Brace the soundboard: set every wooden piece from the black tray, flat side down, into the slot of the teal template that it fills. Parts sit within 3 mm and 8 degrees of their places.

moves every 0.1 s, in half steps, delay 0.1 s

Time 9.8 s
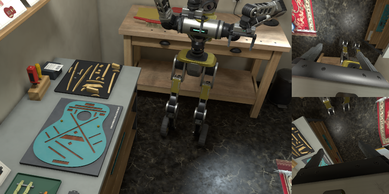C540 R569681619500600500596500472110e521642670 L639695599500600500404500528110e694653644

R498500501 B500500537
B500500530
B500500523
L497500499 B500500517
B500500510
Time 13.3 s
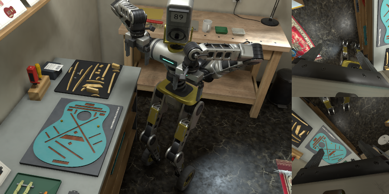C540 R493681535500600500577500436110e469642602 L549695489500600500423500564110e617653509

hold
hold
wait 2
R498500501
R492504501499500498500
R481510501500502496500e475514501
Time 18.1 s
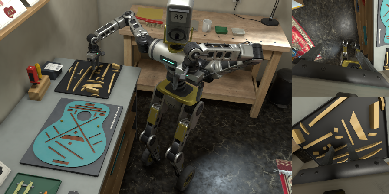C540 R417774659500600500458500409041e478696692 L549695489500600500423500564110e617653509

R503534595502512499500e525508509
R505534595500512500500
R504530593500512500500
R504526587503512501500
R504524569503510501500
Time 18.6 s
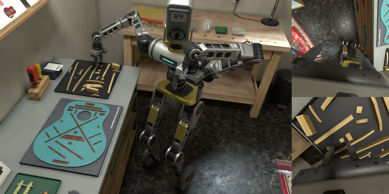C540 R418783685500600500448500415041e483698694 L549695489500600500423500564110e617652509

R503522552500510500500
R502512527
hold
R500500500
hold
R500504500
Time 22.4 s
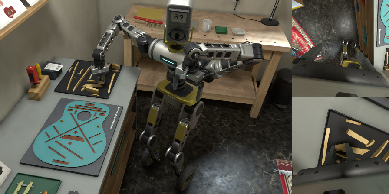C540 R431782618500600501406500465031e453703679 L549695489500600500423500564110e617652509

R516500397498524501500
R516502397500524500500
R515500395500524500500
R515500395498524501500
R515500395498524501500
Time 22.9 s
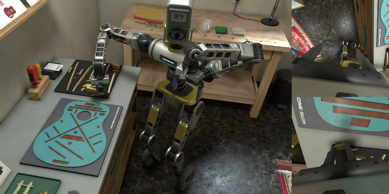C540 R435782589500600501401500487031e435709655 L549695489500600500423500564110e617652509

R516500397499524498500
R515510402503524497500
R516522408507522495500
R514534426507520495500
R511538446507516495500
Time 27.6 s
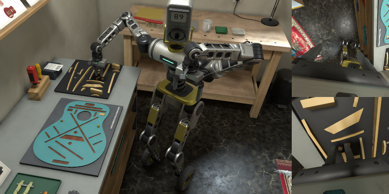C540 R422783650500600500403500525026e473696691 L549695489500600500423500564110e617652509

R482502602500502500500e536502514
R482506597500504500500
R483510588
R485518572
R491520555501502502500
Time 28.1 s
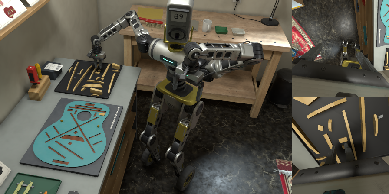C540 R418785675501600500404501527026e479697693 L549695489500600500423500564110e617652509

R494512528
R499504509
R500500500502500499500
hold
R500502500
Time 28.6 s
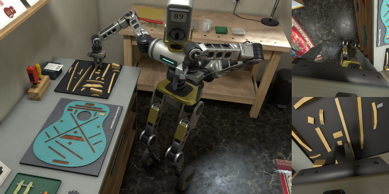C540 R417787679500600500404500528026e479697693 L549695489500600500423500564110e617652509

R502518499
R504534500500502500500e496516500
R504536499
R502530499
R500520500
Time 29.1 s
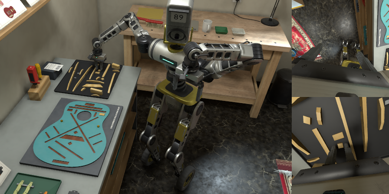C540 R418794679500600500404500529026e477700692 L549695489500600500423500564110e617653509

R500510500
hold
hold
R500500500500500500474
hold
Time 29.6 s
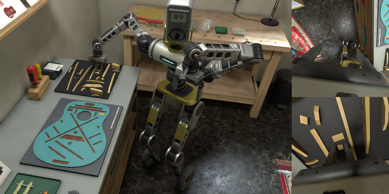C540 R418796679500600500404500529016e476700692 L549695489500600500423500564110e617653509

hold
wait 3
R500482500
R500462496
R499450475500504500500
R497450448500508500500
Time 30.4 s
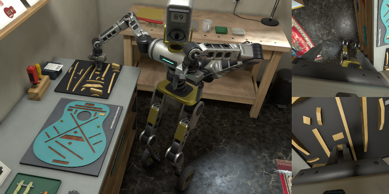C540 R418790678500600500404500529016e478697693 L549695489500600500423500564110e617653509

R495460422499510498500e487492494
R493474406499512498500e476502492
R492486398500512500500e460506486
R491496396500512500500e451506480
R493502395500512500500e445512474
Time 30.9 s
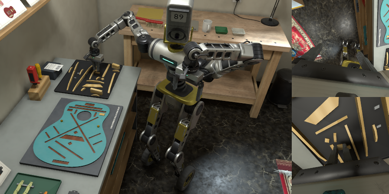C540 R416782654500600500408500539016e469697689 L549695489500600500423500564110e617652509

R494500397500512500500e443518471
R494500397498510501500
R493500395498512501500
R493500395500512500500
R493500395500512500500
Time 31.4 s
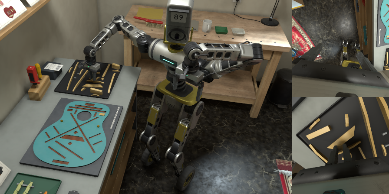C540 R414782625500600500413500549016e452703678 L549695489500600500423500564110e617653509

R492500398500512500500
R492500398500512500500
R493500395498512501500
R493500395498512501500
R493500395500510500500e455516417
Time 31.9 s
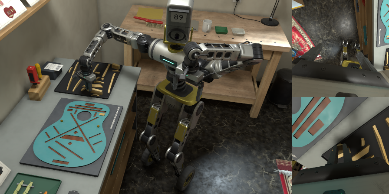C540 R412782597500600500419500559016e437709659 L549695489500600500423500564110e617653509

R494500397500510500500e460514408
R492500398500512500500e468510412
R494500397498512501500e474516405
R493498395499512503500e481516402
R494500397500512500500e488508404
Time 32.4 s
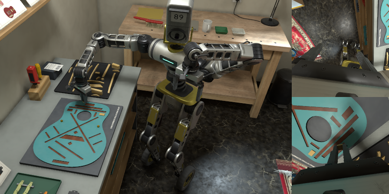C540 R410782568501600500426500567016e428713633 L549695489500600500423500564110e617652509

R492500398498512501500e494510397
R491500396499510503500e503510398
R494500397500510500500
R494502397498512501500
R492510398494512500500
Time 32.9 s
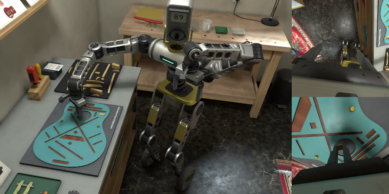C540 R409782539501600500434500575016e430716604 L549695489500600500423500564110e617653509

R493524406490510502500
R493538423489508500500
R494544442489508500500
R497530469
R497512493496502501500
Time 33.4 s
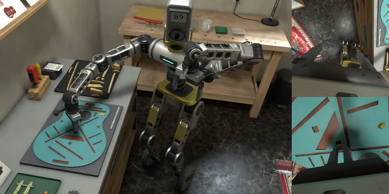C540 R408790518502600493441507581016e439721584 L549695489500600500423500564110e617653509

hold
R498500501
hold
hold
R500504500
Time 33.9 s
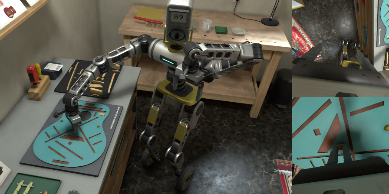C540 R407791517501600492442507581016e439721585 L549695489500600500423500564110e617653509

R500508500
R501506504501498502500
R503502507
R501502508501500497500
R500502504504500494500
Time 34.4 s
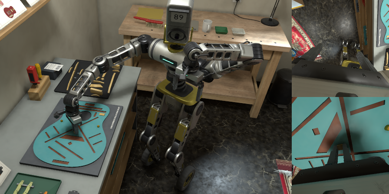C540 R407792518500600491441507580016e439722586 L549695489500600500423500564110e617653509

R500504500512500497500
R499506498517500504500
hold
R502502499503500501500
R500502500
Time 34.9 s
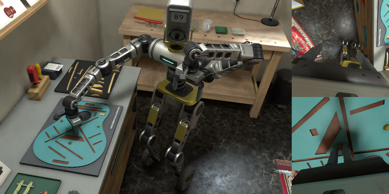C540 R407792518500600500441500581016e444722578 L549695488500600500423500564110e617653509

hold
hold
R500502500500500500510
R500502500500500500507
hold
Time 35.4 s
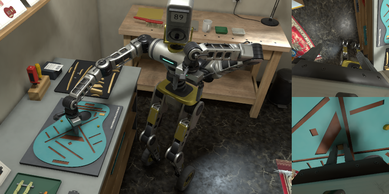C540 R407792518500600500441500581026e444722578 L549695489500600500423500564110e617653509

hold
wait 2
R500492500
R501480504
R502466523500496500500
R506462547500490500500
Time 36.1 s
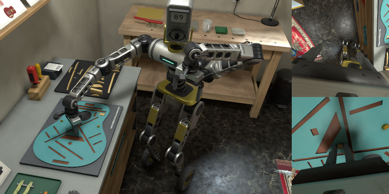C540 R408790519500600500441500581023e440720583 L549695488500600500423500564110e617653509

R509468572500488500500
R512476592500488500500
R514486602499486498500
R516496606499486498500
R516500606502486499500
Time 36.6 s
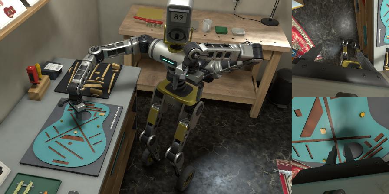C540 R411783541500600499432500573023e428716614 L549695489500600500423500564110e617653509

R514502606502486499500
R514502608501486497500
R514500608501486497500
R516500606501484497500
R516502606500484500500
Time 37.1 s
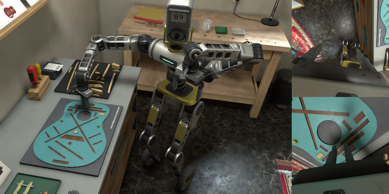C540 R415783571500600500423500563023e430713642 L549695489500600500423500564110e617653509

R514502606500486500500
R514500606502486499500
R515500604501486497500
R515500604501486497500
R515500604500486500500
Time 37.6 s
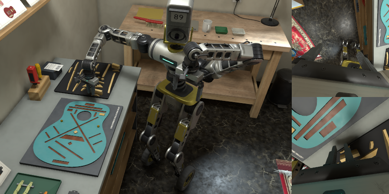C540 R419783600500600500414500552023e442707668 L549695489500600500423500564110e617653509

R513500604500486500500
R514500606502486499500e569476567
R516500606502488499500
R515500604500488500500
R515500604500486500500
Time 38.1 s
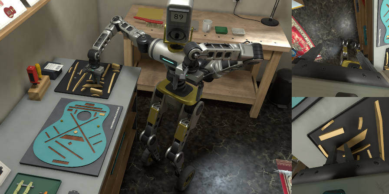C540 R423783629500600500408500540023e462699685 L549695489500600500423500564110e617652509

R513500604500486500500
R513500604500486500500e572482530
R513500604502486499500e570486526
R515500604502486499500e560486517
R514506602500486500500e555488513
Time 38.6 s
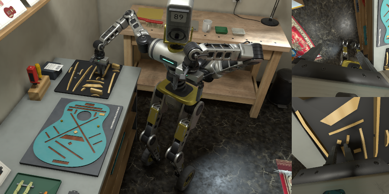C540 R427783658500600500404500528023e482693693 L549695489500600500423500564110e617653509

R512510596500486500500e545496510
R510516580500486500500e531504507
R508520559500488500500e517506504
R505514535e510506503
R503506512502498499500
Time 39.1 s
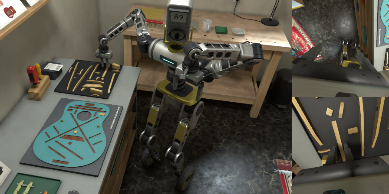C540 R430787680500600499401500516023e489694695 L549695489500600500423500564110e617653509

hold
hold
R504524500
R506546500
R504540500
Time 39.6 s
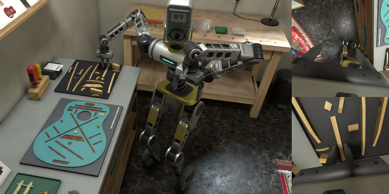C540 R431791680500600500401500516023e487695695 L549695489500600500423500564110e617653509

R500522500
R500510500
R500506500
R500504500
hold
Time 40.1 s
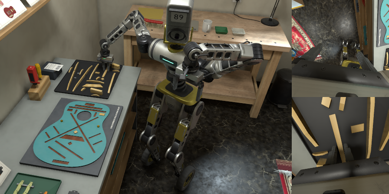C540 R431796680500600500401500516023e486697695 L549695489500600500423500564110e617653509

hold
R500500500500500500477
hold
hold
hold
hold
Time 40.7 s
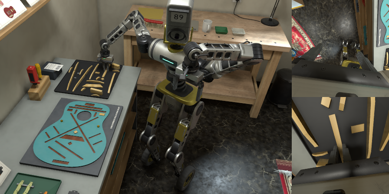C540 R431796680500600500401500516014e486697695 L549695489500600500423500564110e617653509

hold
R500482500
R500462500e520488503
R503456501
R500460496500502500500
R497466475500512500500
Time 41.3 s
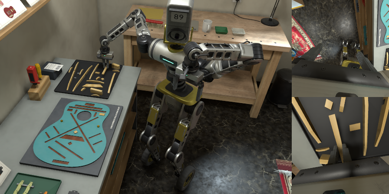C540 R431787680500600500401500516014e490693695 L549695489500600500423500564110e617652509

R493472455500524500500
R492480435500530500500
R488488421500534500500e467502493
R487494413499536498500e456512492
R487498411498536501500e453514490
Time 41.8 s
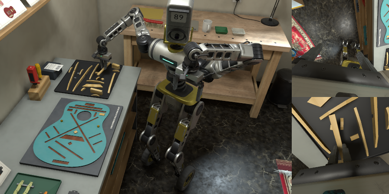C540 R428782662500600501410500544014e483692693 L549695489500600500423500564110e617653509

R488500410498536501500
R488500410498536501500
R488500410500534500500
R488500410500536500500
R487500411500536500500
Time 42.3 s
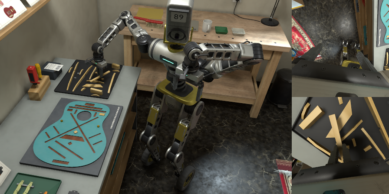C540 R425782637500600500430500571014e466696687 L549695489500600500423500564110e617652509

R487500411500536500500
R489500412500536500500
R488500410498536501500
R487500411498536501500
R487500413500536500500
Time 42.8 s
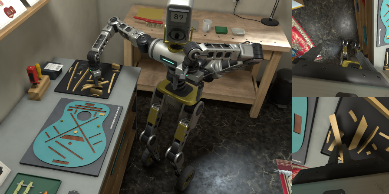C540 R421782612500600500458500591014e448703675 L549695489500600500423500564110e617652509

R488500410500536500500
R488500410500536500500
R487500411500536500500
R487502413500534500500e457516424
R489510416503534501500
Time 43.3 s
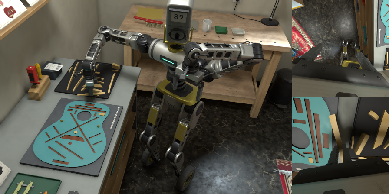C540 R418782587501600500490500600014e435710655 L549695489500600500423500564110e617652509

R489518423506534500500
R493532438508530499500
R495536455508524499500
R498528477504514500500
R500516494
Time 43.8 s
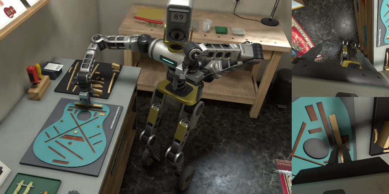C540 R416790572502600507515493599014e429715637 L549695488500600500423500564110e617652509

R500506500500500500500
R500502500
hold
hold
R500504500500502500500
R499508498
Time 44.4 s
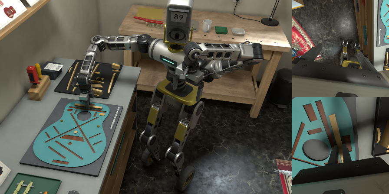C540 R416791572502600507515493599014e429716636 L549695489500600500423500564110e617652509

R497506497
R494502496
R494500496
R494502496
R495504498491500504500
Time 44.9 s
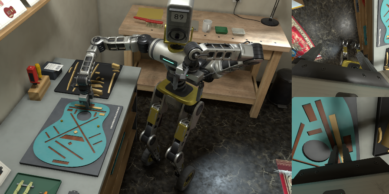C540 R416792572503600507516492598014e429716635 L549695489500600500423500564110e617652509

R497506499485500506500
R498504501489500504500
hold
hold
hold
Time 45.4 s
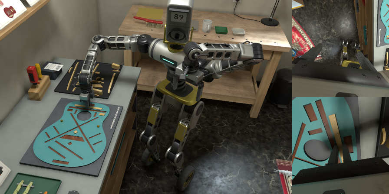C540 R416792572500600500516500599014e430716639 L549695489500600500423500564110e617652509

R497502499500500500510
R497502499500500500507
hold
hold
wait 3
R501492502
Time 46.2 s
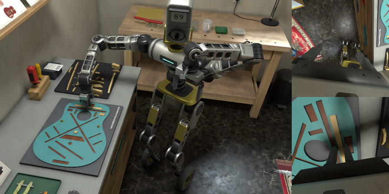C540 R416792571500600500516500599021e430716639 L549695489500600500423500564110e617652509

R500480506
R499466526
R500460549500500500506
R499466574
R498478589
